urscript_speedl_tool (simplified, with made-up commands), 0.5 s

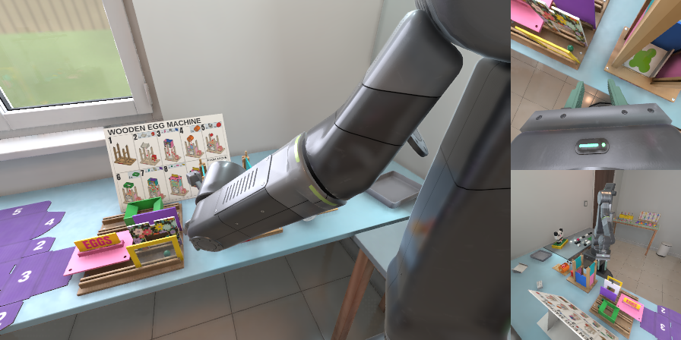R -131 434 377, -32 89 31, 69 0 72, 44. Base. Camera 1303, -2 54 84, 100 3 0

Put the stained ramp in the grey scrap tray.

speedl(in_tool([-0.016, 0.100, 0.021, -0.30, 0.26, 0.51]), a=5)
rq_move(152)
set_base([0.000, 0.000, 0.000])
